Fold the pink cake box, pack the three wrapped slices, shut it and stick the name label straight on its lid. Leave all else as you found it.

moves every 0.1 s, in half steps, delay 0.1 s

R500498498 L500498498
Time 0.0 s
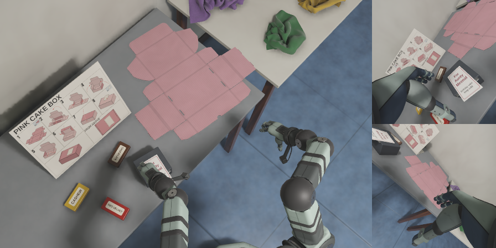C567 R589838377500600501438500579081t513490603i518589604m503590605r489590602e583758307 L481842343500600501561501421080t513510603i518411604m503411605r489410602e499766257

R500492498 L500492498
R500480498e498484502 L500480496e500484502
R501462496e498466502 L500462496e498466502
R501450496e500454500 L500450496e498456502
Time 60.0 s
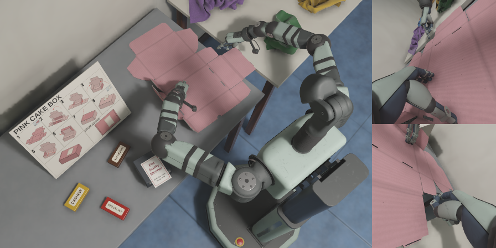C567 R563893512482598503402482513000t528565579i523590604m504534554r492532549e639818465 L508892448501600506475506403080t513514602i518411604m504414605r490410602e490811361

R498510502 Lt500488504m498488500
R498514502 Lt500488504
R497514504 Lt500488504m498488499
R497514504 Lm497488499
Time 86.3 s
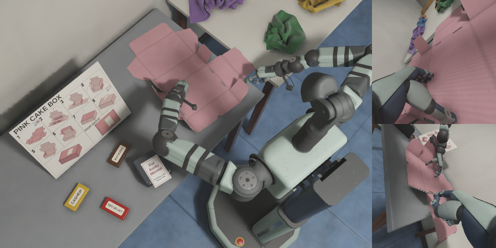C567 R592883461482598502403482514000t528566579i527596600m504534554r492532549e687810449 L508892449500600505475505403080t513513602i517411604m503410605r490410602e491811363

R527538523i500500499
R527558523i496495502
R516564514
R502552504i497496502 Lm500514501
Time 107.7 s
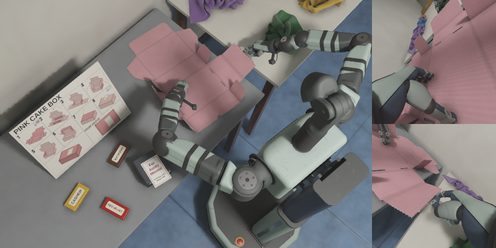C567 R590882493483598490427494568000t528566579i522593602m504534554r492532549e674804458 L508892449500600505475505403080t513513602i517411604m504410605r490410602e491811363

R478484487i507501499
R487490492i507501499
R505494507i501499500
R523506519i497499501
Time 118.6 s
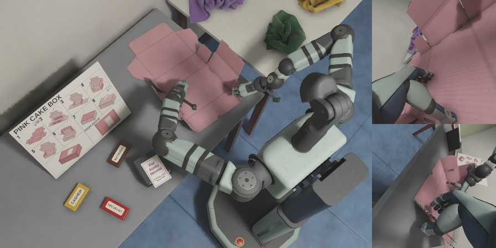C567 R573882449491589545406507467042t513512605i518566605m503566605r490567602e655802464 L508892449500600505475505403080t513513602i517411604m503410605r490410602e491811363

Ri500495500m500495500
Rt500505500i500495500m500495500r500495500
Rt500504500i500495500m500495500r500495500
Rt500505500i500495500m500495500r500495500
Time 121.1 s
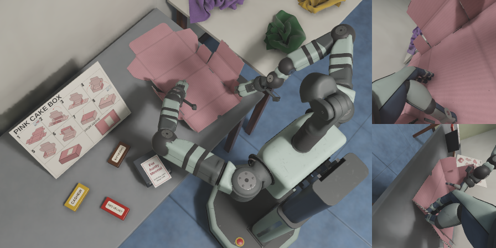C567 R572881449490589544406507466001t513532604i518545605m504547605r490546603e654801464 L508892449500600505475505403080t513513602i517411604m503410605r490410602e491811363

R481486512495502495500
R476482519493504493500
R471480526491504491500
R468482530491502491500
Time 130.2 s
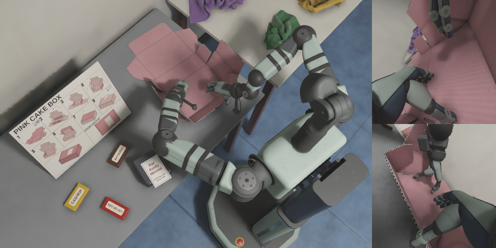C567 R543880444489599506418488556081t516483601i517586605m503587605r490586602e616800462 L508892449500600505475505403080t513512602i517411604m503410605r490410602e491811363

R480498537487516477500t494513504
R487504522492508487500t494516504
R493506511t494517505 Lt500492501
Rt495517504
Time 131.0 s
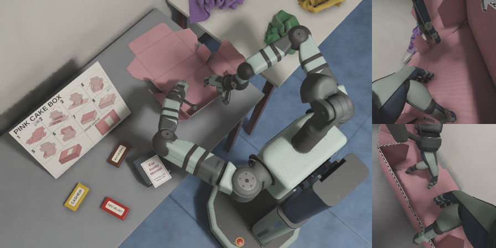C567 R541878448500600500422500562081t511492604i517586605m503587605r490586602e612798460 L508892448500600504475504403080t513511602i517411604m504410605r490410602e491811363

Lm501515502
hold
Lt500493502
Rt499512502
hold
Lt500492502m501514503
hold
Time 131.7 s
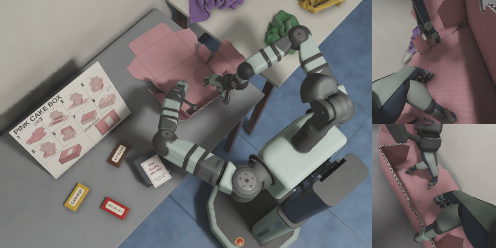C567 R541878448500600500422500562079t512495605i517586605m503587605r490586602e612798460 L508892449500600505475505403080t513512602i517411604m504412605r490410602e491811363

Rt499509502
Rt499508502
Rt499507501 Lm501513502
Rt500509502
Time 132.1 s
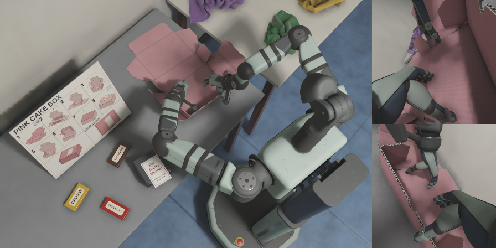C567 R541878448500600500422500562080t512494605i517586605m503587605r490586602e612798460 L508892449500600505475505403080t513512602i517411604m504411605r490410602e491811363

Rt500508502
Lt500493501m501512502
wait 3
Lm500512502
hold
R495512511498500496500
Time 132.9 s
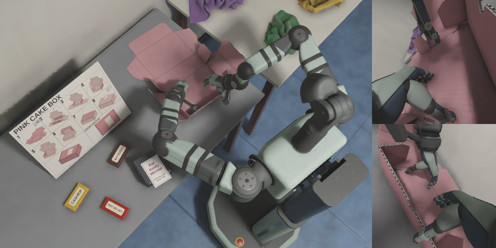C567 R541878448500600500422500562081t512493604i517586605m503587605r490586602e612798460 L508892448500600505475505403080t513511602i517411604m503411605r490410602e491811363

R490514519493498489500t500508502
R487518522488498481500 Lm501511502
R486524520483498480500 Lt501494501
R492530515483498480500
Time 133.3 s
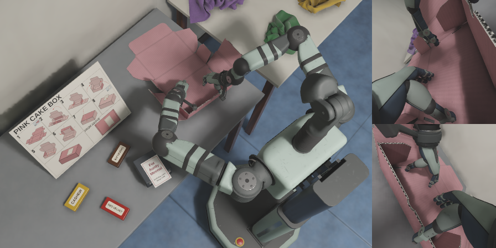C567 R540879450511599491423514562081t514491604i517586605m503587605r490586602e610797459 L508892448500600505475505403080t513511602i517411604m503411605r490410602e491811363

R495534509486498482500t498510502
R498526502488500485500
R500520500490500487500
R502518498490498487500
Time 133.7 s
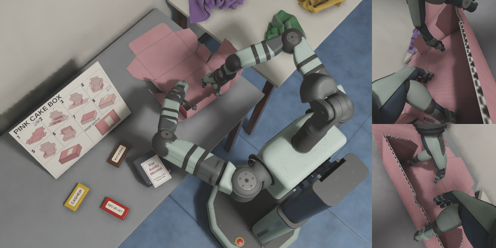C567 R540883450522596482425529560078t512496605i517586605m503587605r490586602e605799457 L508892448500600505475505403080t513511602i517411604m504411605r490410602e491811363

R502516498490498487500t499504501
R502516498490498487500 Lm500510502
R504516498490498487500t500503500
R502514498491498491500
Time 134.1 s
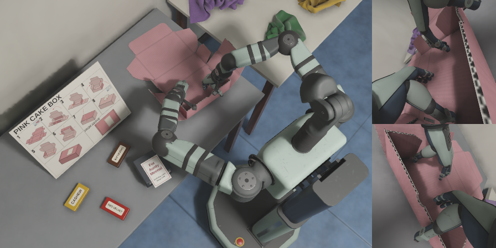C567 R541884449531592476428539558078t512496605i517586605m503587605r490586602e602800455 L508892448500600505475505403080t513511602i517411604m504411605r490410602e491811363

R500512500495498495500t501503500
Lt501493502
Rt500501501
hold
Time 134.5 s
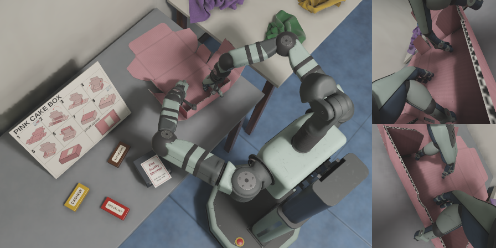C567 R541885449533591474429542557079t513495604i517586605m503587605r490586602e601800455 L508892449501600505475505403080t513512602i517411604m504411605r490410602e491811363

Rt500503501i500499501m500499500r500499500 Lm500509502
R498510502t500502500i500502500m500502500r500503500
R498514502t500498499i500505498m500506499r500507499 Lm500508502
Rt500491497i500509496m500509497r500510497
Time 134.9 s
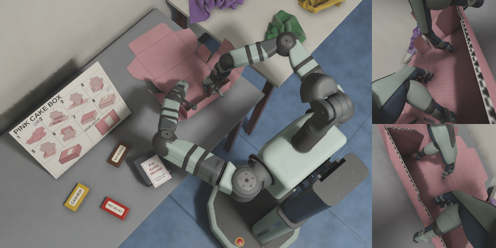C567 R542885449533591474429542557081t513492604i517588605m503588605r490589602e601800455 L508892449501600505475505403080t513512602i517411604m503411605r490410602e491811363

R498512502t501488494i500510494m500511494r500509495
Rt500488491i500510494m500511493r500510493
R498512502t502487488i501514490m500510493r500511492 Lt501493501m500507502
R498512502t494489485i501515488m500511492r500512491
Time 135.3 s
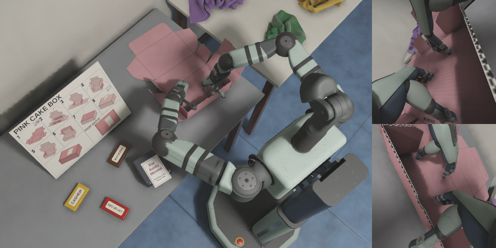C567 R541886449533591474429542557081t516477596i517598600m503601598r489601595e601801455 L508892449501600505475505403080t513511602i517411604m503411605r490410602e491811363

R500512504t496492487i500512490m500509493r500510493 Lt501494501
R500514504i500508493r500506495
Rt501499493
R500516504t502498493i500501499
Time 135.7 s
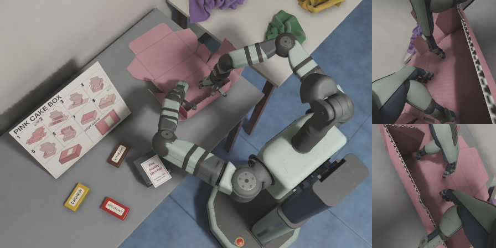C567 R541886449533591474429542557081t508471589i518610590m503610591r489611588e601801455 L508892448500600504475504403080t513511602i517411604m503410605r490410602e491811363

hold
Rt506497494
R500514504t507496494
R500516504t508496494
Rt508496494
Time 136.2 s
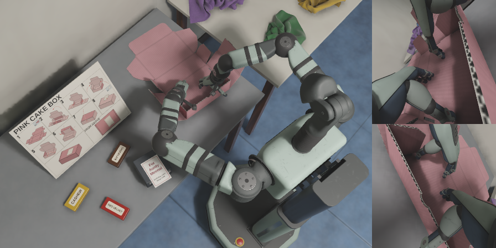C567 R541887449533591474429542557081t507470588i518610590m503610591r489611588e600801455 L508892448500600504475504403080t513511602i517411604m503410605r490410602e491811363

Rt509497494
R500516502
Rt509497495
hold
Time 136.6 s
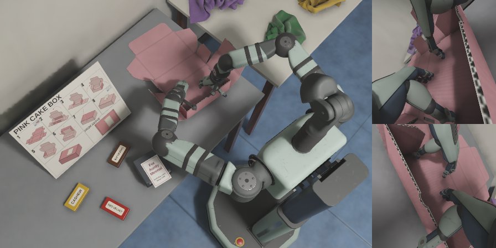C567 R541887449533591474429542557081t512469588i518610590m503610591r489611588e601801455 L508892448500600505475504403080t513511602i517411604m503411605r490410602e491811363

Rt508498495
Rt506498495
hold
R500520498498498498500 Lm501507502
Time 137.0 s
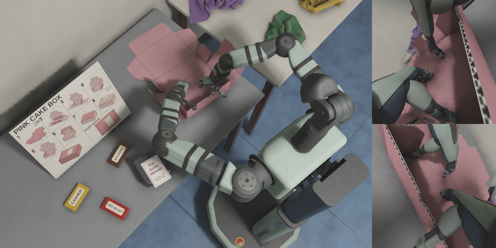C567 R541887449533591474429542557081t516468588i518610590m503610591r489611588e601801455 L508892448500600505475504403080t513511602i517411604m503411605r490410602e491811363

R500526496495498495500t504498496
R500530496495498493500
R500532496495498493500t503498496 Lt502495501
R499534494495498491500
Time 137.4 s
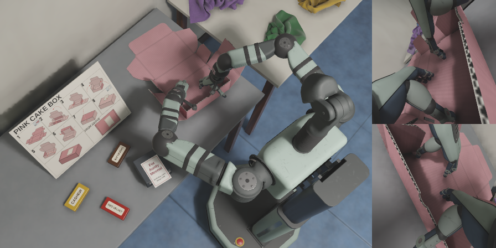C567 R541887449535589472430545556081t515468588i518610590m503610590r489611588e599802454 L508892448500600505475504403080t512511602i517411604m503410605r490410602e491811363

R499536494493498489500m501500501
Rt503499497
L499548488t503495501
Rt503499497
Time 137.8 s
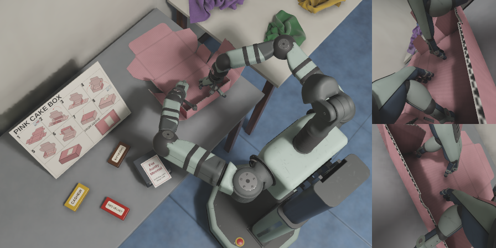C567 R541887449536589471431546556081t514468588i518610590m502611589r489611588e598802453 L508892448500600504475504403080t512510602i517411604m503410605r490410602e491811363

Rt502499497m502500503
Rm502500504 Lt504495501
R501534496t502499498
hold
Rm503500504
hold
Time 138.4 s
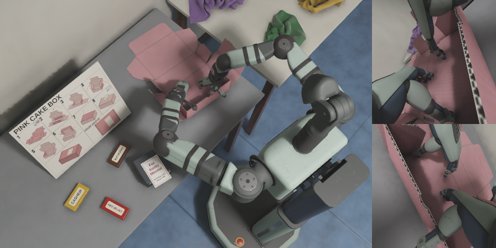C567 R541887449536589472431546556081t513468588i518610590m502611590r489611588e599802453 L508892448500600504475504403080t512510602i517411604m503410605r490410602e491811363

hold
Rt503499498
Lm502509501
Rm504501502
hold
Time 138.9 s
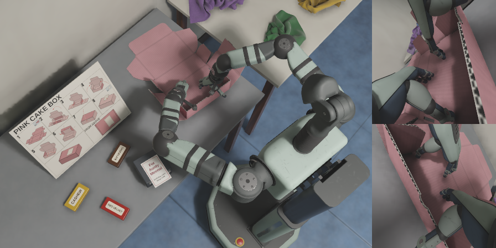C567 R541887449535589472431545556081t513468588i518610590m503610591r489611588e599802453 L508892448500600504475504403080t512510602i517411604m503410605r490410602e491811363

Rt503500499
Lt504495501m502509502
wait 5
Rm504501501 Lm502510503
hold
hold
Rt503500500
Rm504501502
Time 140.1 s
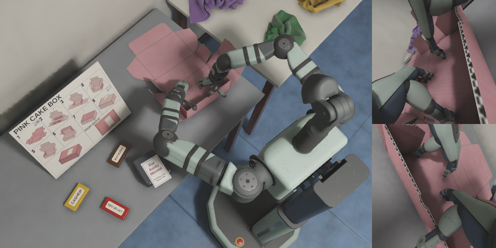C567 R541887449536589472431545556081t515468588i518610590m503610591r489611588e599802453 L508892448500600505475504403080t513510602i517411604m504410605r490410602e491811363

hold
Rt503500500
hold
Rt503501500m504502502
hold
Lm501510502
hold
hold
Lm501511502
Rt502501501
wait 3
Rm503502501 Lm502511501
hold
hold
Rm503503501 Lt504495501
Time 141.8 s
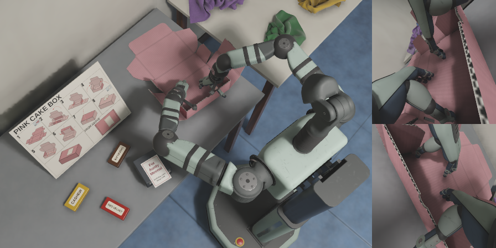C567 R541887449535589472431545556081t515468588i518610590m503610591r489611588e599802453 L508892448500600504475504403080t513511602i517411604m503410605r490410602e491811363

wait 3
Rt502502501 L498548486m501511502
hold
hold
Rt501502502 Lm501511503
hold
Rm503503500 L496504500498500498500t501488504i500503501m501508501r500503500
Rt502502501 L497500492496500499500t500485503i500506501m500509500r500507500
Rt502502501 L497488492498502500500t499485502i500510501m500511500r500510500
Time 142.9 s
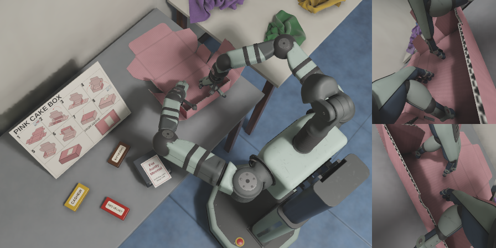C567 R541887449536589472431545556081t515468588i518610590m503610591r489611588e599802453 L508891448500600503475503403074t514502605i517414605m504417606r490413602e491810363

L492462497500506502500t499489500i500511501m499508500r500511500
R501534494t502502502 L477434511503512510500t500492499i500510500m500510500r500511500
R501532494m504504501 L462414521502522518500t500494500i500510500m500511500r500511500
L449410527503528524500t500498500i500510500m500505500r500510500
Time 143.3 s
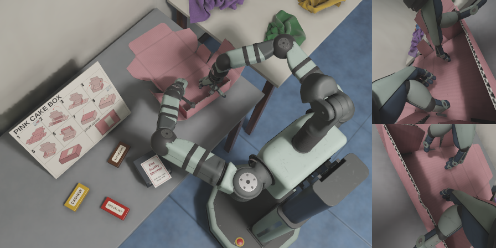C567 R541887449536589472431546556081t515468588i518610590m503610591r489611588e599801453 L504878448493600504466501406050t513490605i517427606m503428606r490426602e491801362

L443416529503530524500t500498500i500503500m500505500r500504500e516448512
Rt501502501 L437436524501530520500i500504500m500503500r500503500e518464518
Rm504505500 L426466519496530513500t500490498i500505499m500504499e522486528
L417496514493528505500t500501500i500501500m500501500
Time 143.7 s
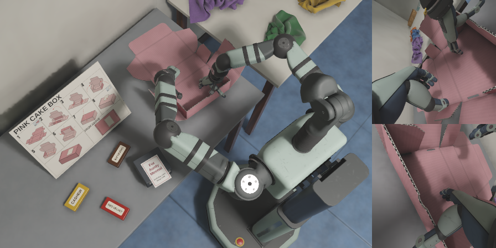C567 R541887449536589472431545556081t516468588i518610590m503610591r489611588e599801453 L491864453480598507446495416041t513487604i517433605m503433605r490432602e494793366

Rm504505499 L415518511492524499500t500501500i501500500m500501500r500501500
Rm504506499 L422526506492520497500
L452518504494512499500
hold
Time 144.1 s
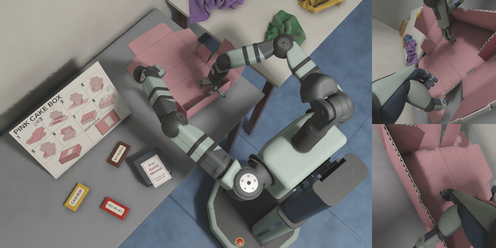C567 R541887449536589472431545556081t516468588i518610590m503610591r489611588e599801453 L477867453481598504435491425041t513488604i518433605m503434605r490433602e501800376

Rt501503502 L494504503500500500500
L496504500
Rm504507498 L496508502
L497522508
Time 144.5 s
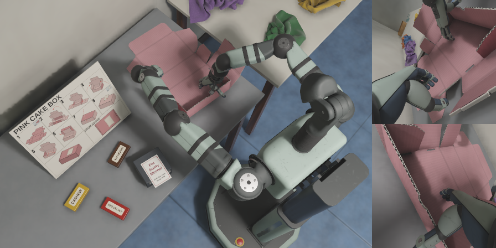C567 R541887449536589472431545557081t516468588i518610590m503610591r489611588e599801453 L476867453481598505435491425041t513488604i518433605m503434605r490433602e501801376

L498540514
L496548517
Rt501503503m504507498 L496546517
L498544514
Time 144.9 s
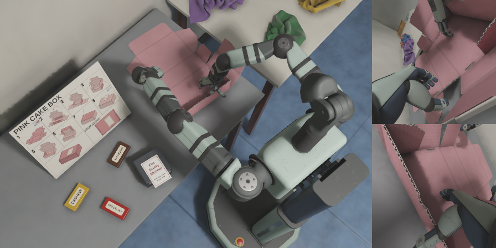C567 R541887449536589472431546556081t516468588i518610590m503610591r489611588e599801453 L476875456481598504435491425041t513488604i518433605m503434605r490433602e505809381

L500542514
Rt501503502m504508498 L502538514502500500500
Rt500503502 L501534512
L499520508
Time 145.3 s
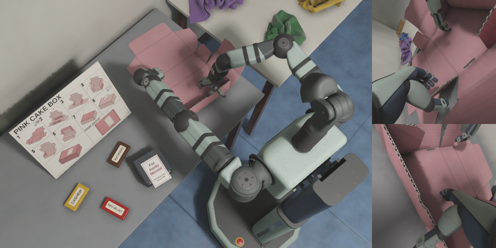C567 R541887449536589472431546556081t515469589i518610590m503610591r489611588e599801453 L477883459481598505434492425041t513488604i518433605m503434605r490433602e510819384

L499510504
hold
Rm504508497
hold
Rm504509497 Li500501500
Lt500496500i500504500m500504500r500504500
R501532494491496491500 Lt500495500i500505500m500505500r500505500
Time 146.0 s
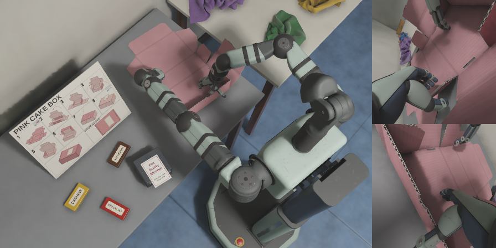C567 R541887449536589472431546557081t515469589i518610590m503610591r489611588e599801453 L477883459481598505434492425041t513488604i518434605m503434605r490433602e511821385

Li500505500m500505500r500505500
Lt500496500i500506500m500505500r500505500
Lt500496500i500506500m500505500r500506500
Rt501503501 Lt500496500i500506500m500505500r500506500
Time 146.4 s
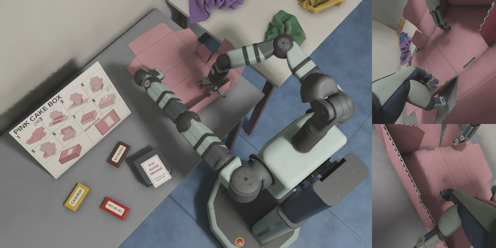C567 R541887449536589472431546557081t514469589i518610590m503610591r489611588e599801453 L477883459481598505434492425030t513482604i518440606m503440605r490439602e511821385

Lt500496500i500506500m500505500r500506500
Rm504510497 Lt500496500i500506500m500505500r500506500
Rt501503502 Lt500496500i500506500m500505500r500506500
Lt500496500i500506500m500505500r500506500
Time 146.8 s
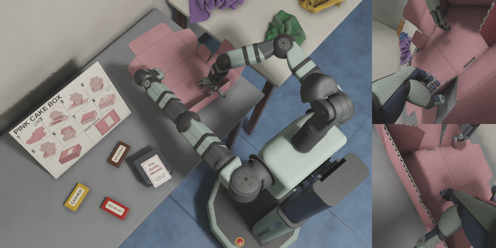C567 R541887449536589472431546557081t514468588i518610590m503610591r489611588e599801453 L477883459481598505434492425019t513478605i518447606m503446605r490446603e511821385

Lt500496500i500506500m500505500r500506500
Rt502503503 Lt499495500i500506500m500505500r500506500
Lt499495500i500507500m500506500r500506500
Rt503503502 Lt499500500i499505500m500506500r500501499
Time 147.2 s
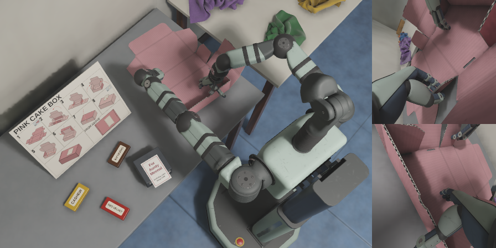C567 R541887449536589472431545557081t515468588i518610590m503610591r489611588e599801453 L477883459481598505434492425009t513474605i518453606m503452606r490452603e511821385

Rt502503502m504510496 Lt501494498i499505498m500502499r500503499
Lt502485495i499508496m500503497r500504498
Lt503477491i499511494m500505496
Rm504510496 Lt502479492i499512494m500506497r501504498
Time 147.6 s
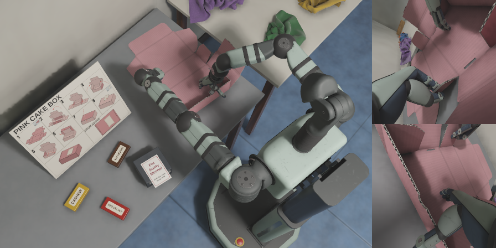C567 R541887449535589472431545556081t516469588i518610590m504612590r489611588e599801453 L478883459481598506434492425001t513470603i518457606m503454605r489454602e511821385

Lt502481492i499513494m500506498r501504498
hold
Rm503508497
Li502514494m501506497r500503499
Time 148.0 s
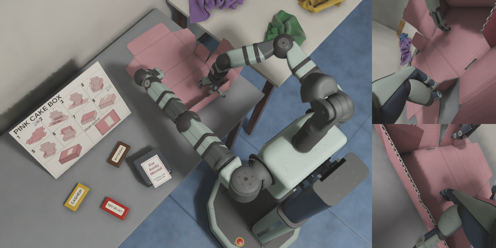C567 R541887449535589472431545556081t515469588i518610590m504612590r489611588e599801453 L478883459482598506434492425000t512469603i514457605m503455605r490455602e511821385

hold
Rm502507498 L488506498500496502500
L487500494501494506500
L493494489501492512500t501482493i498512494r501504498
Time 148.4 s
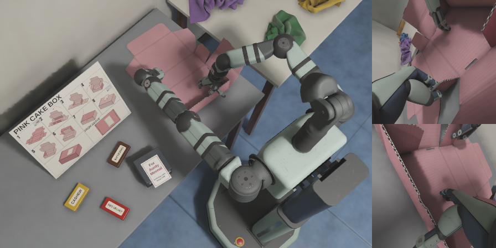C567 R541887449535589472431545556081t515469588i518610590m504612590r489611588e598801453 L477883459481598507435492425000t513469603i519458605m503455605r489454602e509818384

Rm501506499 L504488487502494516500
Rt501503502 L514480484502496518500
Rm499504500 L520478479502494520500
L521480477505492522500
